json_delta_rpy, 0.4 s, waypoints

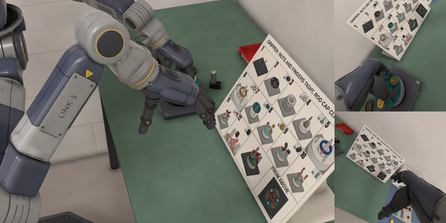R 374 -379 328, 0 0 -100, 100 0 0, 96, tips 15 -12 123, 21 106 124, 4 106 125, -13 107 122, -28 104 102. L 514 47 85, 1 -1 -100, -87 50 -1, 27, tips 15 -18 124, 15 -76 125, 6 -44 74, -10 -41 66, -21 -39 60. Base. Camera 199 -973 865, 20 74 -64, 96 -28 -2

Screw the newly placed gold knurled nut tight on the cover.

{"right": {"position": {"x": 1.6, "y": -1.1, "z": -1.0}, "rotation": {"roll": 0.1, "pitch": 0.1, "yaw": 0.0}, "thumb": {"thumb_x": 0.0, "thumb_y": 0.1, "thumb_z": 0.0}}, "left": {"position": {"x": -1.8, "y": -3.9, "z": -1.6}, "rotation": {"roll": 0.3, "pitch": 0.4, "yaw": 0.0}, "thumb": {"thumb_x": 0.6, "thumb_y": 0.0, "thumb_z": 0.0}, "index": {"index_x": 0.0, "index_y": 0.1, "index_z": 0.0}, "middle": {"middle_x": 0.0, "middle_y": -0.3, "middle_z": -0.7}, "ring": {"ring_x": -0.1, "ring_y": -0.1, "ring_z": -0.8}, "little": {"little_x": 0.5, "little_y": -0.8, "little_z": -0.4}}, "base": {"forward": -0.1, "left": 0.0, "turn_left": 0.0}}
